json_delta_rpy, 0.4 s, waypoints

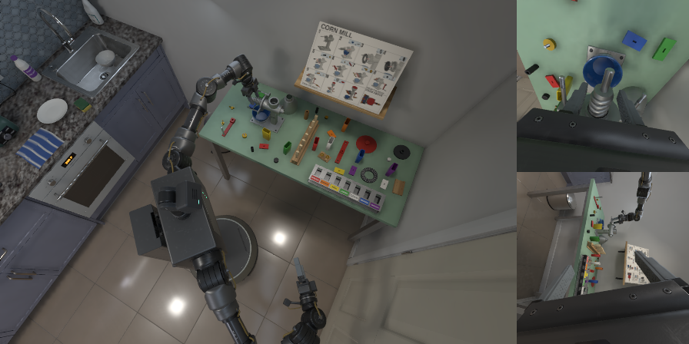R 403 -344 294, 19 95 -24, -14 26 95, 110. L 575 613 176, 17 -21 -96, 77 64 0, 54. Base. Camera 269 -363 1489, 10 37 -92, 93 -37 -5

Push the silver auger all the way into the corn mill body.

{"right": {"position": {"x": -0.3, "y": 0.0, "z": 0.4}}, "left": {"position": {"x": -20.0, "y": 23.8, "z": 0.0}, "grip": 0.36}, "base": {"forward": 0.3, "left": 0.0, "turn_left": 0.0}}
